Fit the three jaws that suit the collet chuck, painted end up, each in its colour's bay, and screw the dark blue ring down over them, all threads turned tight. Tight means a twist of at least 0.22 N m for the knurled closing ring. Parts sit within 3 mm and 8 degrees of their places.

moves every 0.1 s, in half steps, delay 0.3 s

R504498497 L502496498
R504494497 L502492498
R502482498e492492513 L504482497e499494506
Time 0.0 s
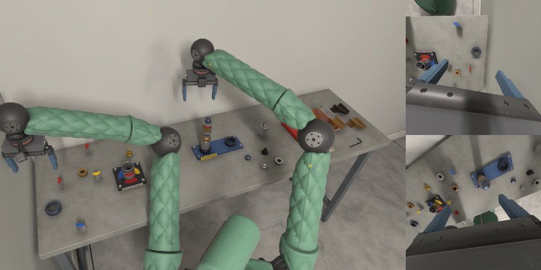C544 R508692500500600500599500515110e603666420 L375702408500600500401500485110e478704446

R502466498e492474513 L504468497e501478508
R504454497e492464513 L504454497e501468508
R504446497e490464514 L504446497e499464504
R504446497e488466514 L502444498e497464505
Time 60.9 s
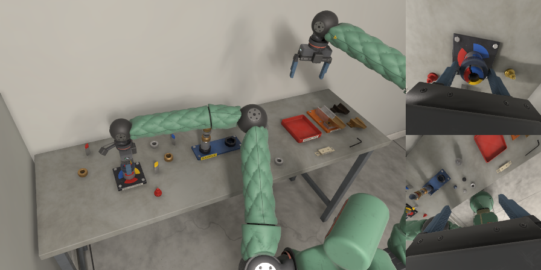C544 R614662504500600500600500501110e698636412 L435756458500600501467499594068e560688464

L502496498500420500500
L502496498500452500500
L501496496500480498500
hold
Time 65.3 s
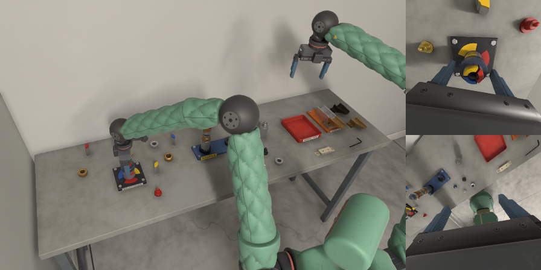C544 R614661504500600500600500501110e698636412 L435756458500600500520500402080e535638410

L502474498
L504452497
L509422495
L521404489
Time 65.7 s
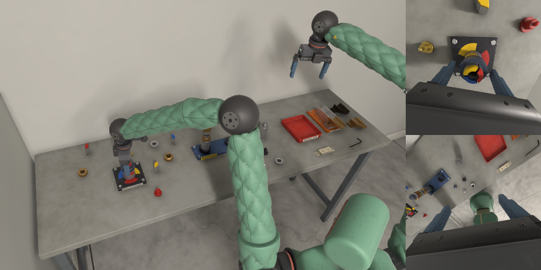C544 R614662504500600500600500501110e698636412 L435755458500600501519501402080e535638409

L541414479
L554434471
L553452474
L537470480e546502511
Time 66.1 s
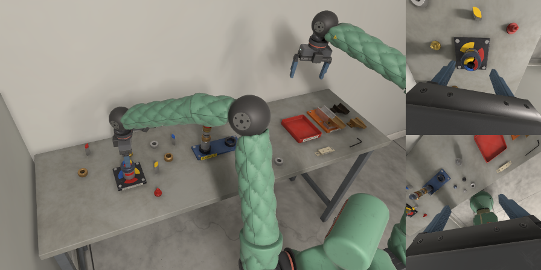C544 R614661504500600500600500501110e698636412 L438739457500600501519501402080e541634404

L522486486498500500500e535512533
L512492496e521514533
L506494497e506510523
L503496495
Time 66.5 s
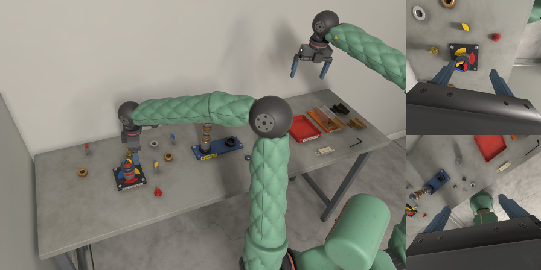C544 R615661504500600500600500501110e698636412 L447730452500600501519501402080e553631399

hold
hold
hold
hold
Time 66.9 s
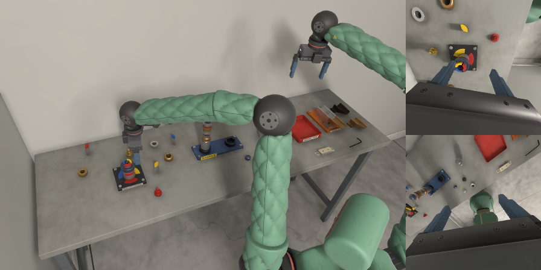C544 R614662504500600500600500501110e697636412 L448730452500600500519500402080e557631402

L502498500
L502498500
hold
hold
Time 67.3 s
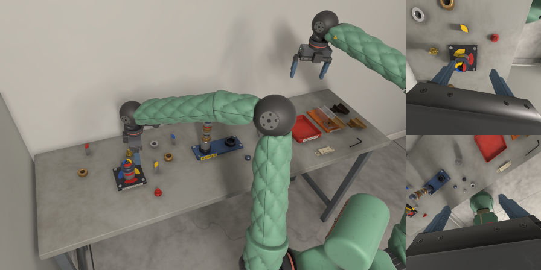C544 R614662504500600500600500501110e698636412 L448730452500600500519500402080e557631402

hold
hold
hold
hold
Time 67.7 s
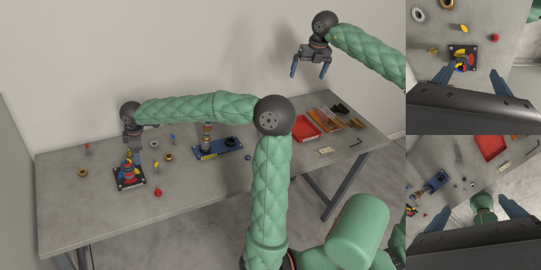C544 R614662504500600500600500501110e698636412 L448730452500600500519500402080e557632402

hold
hold
hold
hold
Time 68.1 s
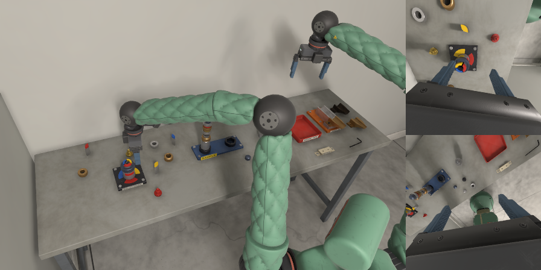C544 R614662504500600500600500501110e698636412 L448730452500600500519500402080e557632402

done
